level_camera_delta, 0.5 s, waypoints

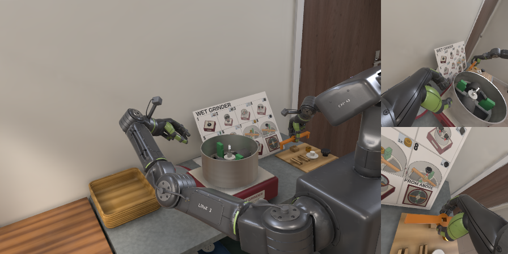R 442 669 1314, 0 100 -1, -7 1 100, 27, tips 15 25 124, 24 66 125, 6 67 125, -10 40 61, -21 39 55. L -59 485 1013, 74 67 -5, -6 -1 -100, 27, tips 15 -26 124, 24 -67 126, 6 -67 125, -10 -40 66, -21 -39 60. Base. Camera 748, -3 40 92, 100 8 0

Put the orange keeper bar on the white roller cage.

R450400460500499500485t501520494i499490498m500491497r500501496l500501497 L500500499500500500501t500500500i499499500m500500500r500500499l500500500 B500500500
